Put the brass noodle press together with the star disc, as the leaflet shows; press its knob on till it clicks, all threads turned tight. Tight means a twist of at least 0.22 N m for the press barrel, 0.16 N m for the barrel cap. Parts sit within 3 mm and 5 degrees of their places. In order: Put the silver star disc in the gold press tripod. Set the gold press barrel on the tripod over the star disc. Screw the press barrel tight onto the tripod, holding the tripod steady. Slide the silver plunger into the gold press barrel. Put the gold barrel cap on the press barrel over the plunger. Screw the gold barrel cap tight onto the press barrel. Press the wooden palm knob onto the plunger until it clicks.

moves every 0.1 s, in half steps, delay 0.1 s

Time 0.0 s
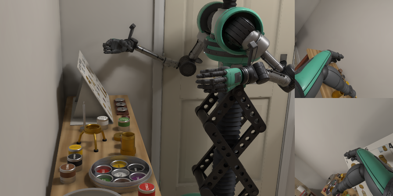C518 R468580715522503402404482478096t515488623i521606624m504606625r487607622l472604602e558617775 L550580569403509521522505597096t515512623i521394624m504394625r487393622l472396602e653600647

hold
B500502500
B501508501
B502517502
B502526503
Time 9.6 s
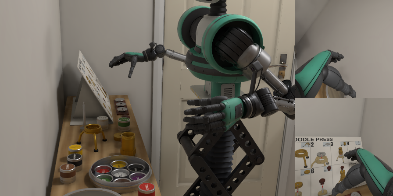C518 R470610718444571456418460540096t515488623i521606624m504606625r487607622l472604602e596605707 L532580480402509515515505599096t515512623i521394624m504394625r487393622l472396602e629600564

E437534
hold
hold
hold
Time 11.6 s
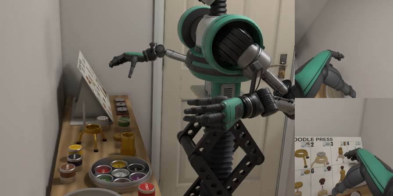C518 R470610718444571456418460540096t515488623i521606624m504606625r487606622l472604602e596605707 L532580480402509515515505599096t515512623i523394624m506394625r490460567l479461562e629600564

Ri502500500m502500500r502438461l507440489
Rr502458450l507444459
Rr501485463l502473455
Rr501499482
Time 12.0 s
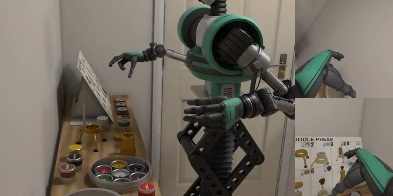C518 R470610718444571456418460540096t515488623i523605624m506606625r489541586l478543590e596605707 L532580480402509515515505599096t515512623i523394624m506394625r490460566l479461560e629600564

Rl501501493
Rt500502501i500495501m500498500r500500495l501500496 Lt500498501i500505501m500502500
R500506498504502494500t500507501i500489501m500492500r500500498 L492500500494506498500t500493501i500511501m500508500
R500514496509506485500t500511501i501486501m500488500 L480502503488514495500t500489501i500514501m500512500
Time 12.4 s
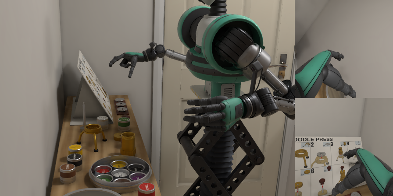C518 R470610718444571456418460540096t515488623i523604625m506606625r490540567l479539562e596605707 L532580480402509515515505599096t515512623i523396625m506394625r490460566l479461560e629600564

R500530494515508477500t500512501i501488500m500488500 L465508514480520493500t500488501i501512500m500512500
R500546494516510473500t500512500i500490500m500488500 L456516529475524491500t500488500i501510500m500512500
R498558494518510469500t500511500i500496500m500489500 L450520541473528491500t500490500i500504500m500506500
R498562496518510469500t500505500i500497500m500495500 L453522547473528492500t500495500i500503500m500505500
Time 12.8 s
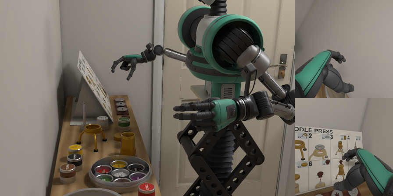C518 R471617717453581466415468541071t515502625i524587626m506591625r490540566l479539560e595604709 L526582483405516525528516595072t515498625i524413626m506409625r490460566l479461560e625604560

R498564496518510469500t500503500 L455524551473528492500t500496500i500502500
R498566496518512469500t501517499i499490500m500492499r500500498l500500498 L457524553473528490500t501481499i499510500m500510499r500499498l500500498
R498564494518512469500t500502500i500499500m500498500r500500499l500500499 L459524552471528490500t500498500i500501500m500502500r500499500l501500500
R496564496520510469500r500500501l500500501 L461526554471528490500t500504500i500498500r500500501
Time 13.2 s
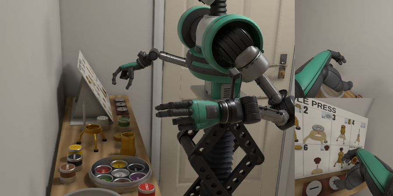C518 R471632717472594481413483546049t516516624i523580626m506581625r490540565l479539559e588608710 L515588495414530541550532581049t516483624i523420626m506418625r490460565l478461559e621609555

R494556496520510469500r500500501l500500501 L461526556473528491500t499509500l500500501
R494548496518510471500 L463524558473528492500e496498472
R496532496517510475500 L465524558473528491500
R498520498513508479500 L467526558473528490500
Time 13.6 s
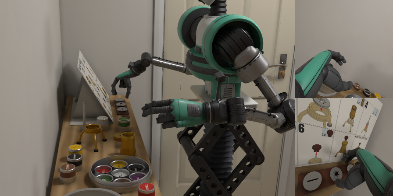C518 R470642717490599494414494550058t515510625i524583626m506583625r490540566l478539560e581610711 L509593505424542549564541564060t515491624i524416626m506416625r490460566l479461560e619609552

R498506500507504486500 L467526558473528490500
R500502500 L467526558473528492500
L467526560473528491500
L469524562471528492500
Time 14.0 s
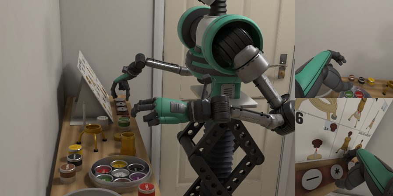C518 R470645717500600500415500553058t515510625i524584626m506583625r490540566l478539560e576611713 L502600518438557554578546541060t515491624i524416626m506416625r490460566l478461560e618609545

L469524562471528492500
L471526562473528492500
L472528564473526490500
L474528564473526490500
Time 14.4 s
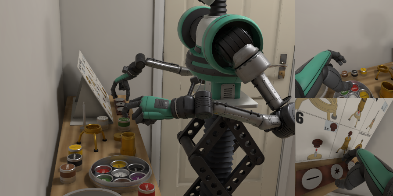C518 R471645717500600500415500553058t515510625i524584626m506583625r490540566l478539560e576611713 L496606530453571552587547515060t515491624i524416626m506416625r490460566l478461560e615607536

L474526564473528491500
L476526565473528492500
L476526567471528492500e456482436
L478526567471528492500
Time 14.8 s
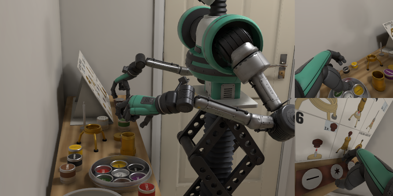C518 R471645717500600500415500553058t515510625i524584626m506583625r490540566l478539560e576611713 L492612543468583546591541489060t515491624i524416626m506416625r490460566l478461560e609605525

L480528567473528491500
L482530567473526492500
L484530569473526492500
L486528569473528492500
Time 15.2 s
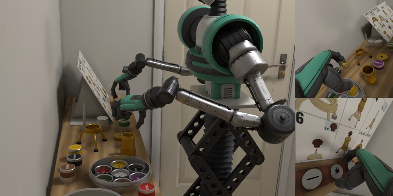C518 R471645717500600500415500553058t515510625i524584626m506583625r490540566l478539560e576611713 L488619557481593533588530464060t515491624i524416626m506416625r490460566l478461560e597602513

L490530569473528491500
L494530566473528492500
R500500500 L499528560473528492500
L503524550473528491500
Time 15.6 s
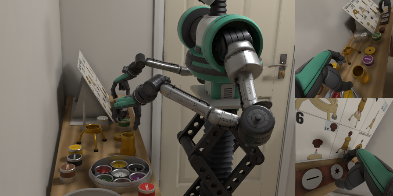C518 R471645717500600500415500553058t515510625i524584626m506583625r490540566l478539560e576611713 L486625570493598517581516443060t515491624i524416626m506416625r490460566l478461560e579601507

L506518534478524493500
L505512518482520495500
L504508506490512497500
hold
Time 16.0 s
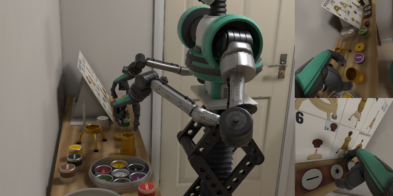C518 R470645717500600500415500553058t515510625i524584626m506583625r490540566l478539560e576611713 L487630577500600501570501429060t515491624i524416626m506416625r490460566l478461560e567603509

hold
hold
R500508500
R500518498502500502500
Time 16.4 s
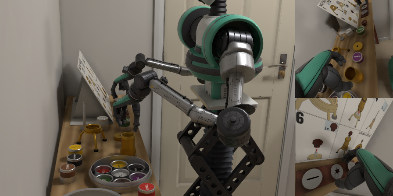C518 R471645717500600500415500553058t515510625i524584626m506583625r490540566l478539560e576611713 L487630577500600499569499427060t515491624i524416626m506416625r490460566l478461560e566603510

R500526498
R500528498
R500526500
R500522500t500503500i500497500m500497500
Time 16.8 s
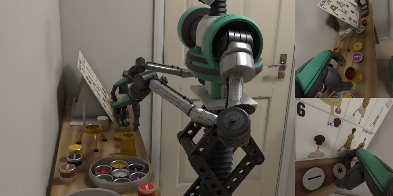C518 R470650717499600501415499553058t515510625i524584626m506583625r490540566l478539560e577611712 L487630577500600500569499427060t515491624i524416626m506416625r490460566l478461560e566603510

R500514500t500506500i500495500m500495500
R500508500m500495500
Rt500504500i500495500m500495500
Rt500504500i500495500m500495500
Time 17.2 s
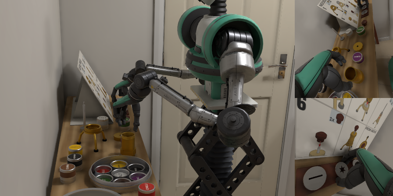C518 R470653717499600501415499553048t515515625i524579626m506578625r490540566l478539560e577612711 L487630577500600500569499427060t515491624i524416626m506416625r490460566l478461560e566603510

R500498500500498500500t500504500i500495500m500495500
Rt500502500i500499500m500499500
R500500500500498500500t500509499i499497499m500497499r500500498l500500498
R500500500500498500500t501515497i499494499m500495498r500500497l501500497
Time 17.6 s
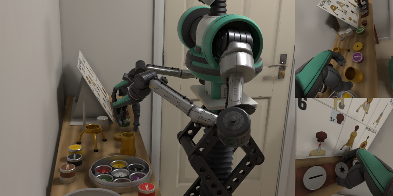C518 R470653717499600501415499552046t515515625i524576626m506576626r490540566l478539560e577612711 L487630577500600500569499427060t515491624i524416626m506416625r490460566l478461560e566603510

R500498500t501516497i499493499m500493498r500500497
R500494500500496500500t501517497i499491499m500491498r500500497l501501497e503492510
R500488500500494500500t501516497i499490498r500500497e503488516
R500480500500488500500r500500497l500500498e503486518
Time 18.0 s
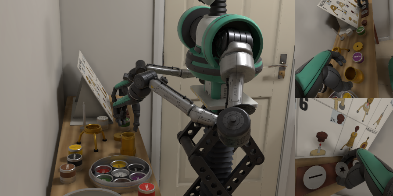C518 R470653717499600501413499550043t515518624i524576626m506575625r490540562l479540556e577611712 L487630577500600500569499427060t515491624i524416626m506416625r490460566l478461560e566603510

R500474500500482500500r500500497l500500498
R500470500500476500500
R500478500498482500500i499492499r500501497l500501498
hold
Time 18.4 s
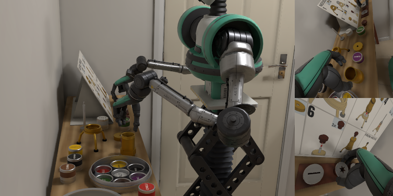C518 R470648717499600501408499538043t515517624i524575625m506575625r490540559l479540553e578608716 L487630577500600500569499427060t515491624i524416626m506416625r490460566l478461560e566603510

hold
Rr499501499l500501499
R500496500
R500484500
R500466496m500492498r500502499
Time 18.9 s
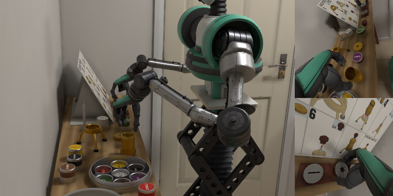C518 R470647717499600500407499537043t515517624i524576625m506575625r490541557l478542552e578607717 L487630577500600500569499427060t515491624i524416626m506416625r490460566l478461560e566603510

R497442476
R491424450
R488428423
R485442405
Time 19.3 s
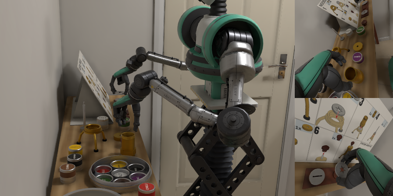C518 R469635710499600500407499537043t515517624i524576625m506575625r490543556l478542551e575606718 L487630577500600499569499427060t515491624i524416626m506416625r490460566l478461560e566603510

R482456393e426510502
R480462389
R482470387
R481474385
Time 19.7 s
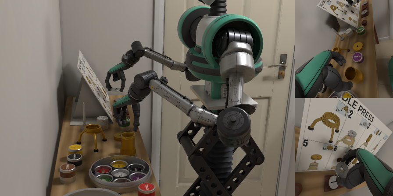C518 R465625686499600501407499537043t516517624i524576625m506575625r490543556l478542551e557610717 L487630577500600499569499427060t515491624i524416626m506416625r490460566l478461560e566603510

R481480383
R481482383
R481486383
R481488383
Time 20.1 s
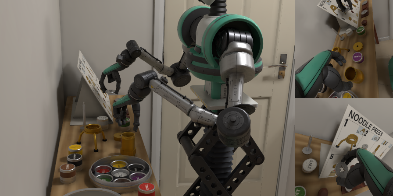C518 R462622662499600500407499538043t516517624i524576625m506575625r490543556l478542551e539615705 L487630577500600499569499427060t515491624i524416626m506416625r490460566l478461560e566603510

R481492383
R481494383
R481496383
R481498383e449494413
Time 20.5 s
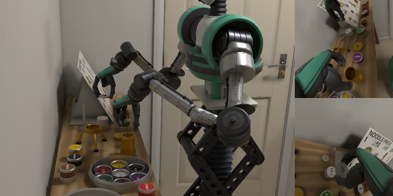C518 R458621641499600500407499538043t516517624i524576625m506575625r490543556l478542551e528616692 L487630577500600499569499427060t515491624i524416626m506416625r490460566l478461560e566603510

R481504383e455488414
R481508385
R482516387
R484524393
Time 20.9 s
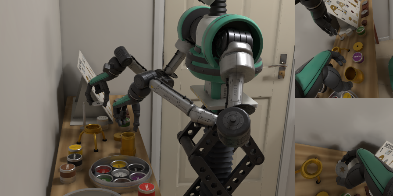C518 R454622617500600500407500538043t516517624i524576625m506575625r490543556l478542551e519614674 L487630577500600499569499427060t515491624i524416626m506416625r490460566l478461560e566603510

R487538413
R491546440
R494544470 L500498502
R497532490
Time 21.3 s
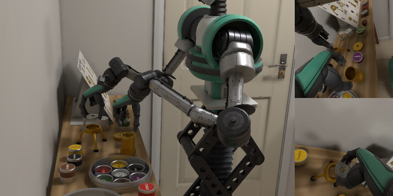C518 R451630601500600501407499538043t516517624i524576625m506575625r490543556l478542551e517612660 L487630576500600500569499427060t515491624i524416626m506416625r490460566l478461560e566603510

R500516502
hold
Rt500516497
R500500500
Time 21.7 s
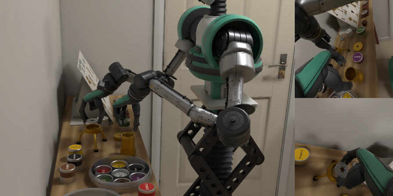C518 R451633601499600500407500538043t515517624i524576625m506575625r490543556l478542551e518613660 L487630577500600500569499427060t515491624i524416626m506416625r490460566l478461560e566603510

hold
R500506500506500502500
R502512498510500505500
R502514498
R502514498504500502500t500512498i500494499m500494498
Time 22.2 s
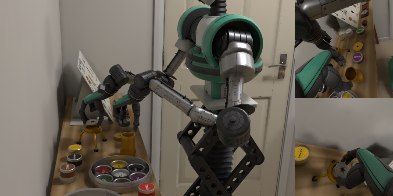C518 R451635601497600504407496537043t515517624i524576625m506575625r490543556l478542551e518612659 L487630577500600500569499427060t515491624i524416626m506416625r490460566l478461560e566603510

Rt500504500i500498500m500498500
R500504500t500499500i500501500m500501500
Rt500499500i500502500m500501500
Rt500499500i500502500m500502500
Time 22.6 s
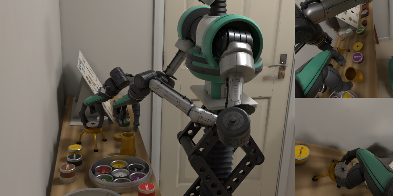C518 R451636600497600505407495537046t515515624i524577625m506576626r490543556l478542551e519613659 L487630577500600500569499427060t515491624i524416626m506416625r490460566l478461560e566603510

Rt500498500i500502500m500502500
Rt500495500i500505500m500506500r500499501l500499501
Ri500505500m500506500r500500503l500498504
Rr500499504l500499503
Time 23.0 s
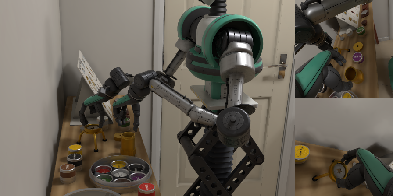C518 R451636601497600505407495537054t515512624i524581625m506581626r490542557l478541552e519613659 L487630577500600500569499427060t515491624i524416626m506416625r490460566l478461560e566603510

R500498500r500497504l501498503 L500502500
R502488500t500494500i500506500m500506500r500498505l501499504 L500514500
R502478500498500500500t500489500i500512500m500512500r500500504 L500528500
R504472504488502505500t500489500r500501503l500501503 L502538500
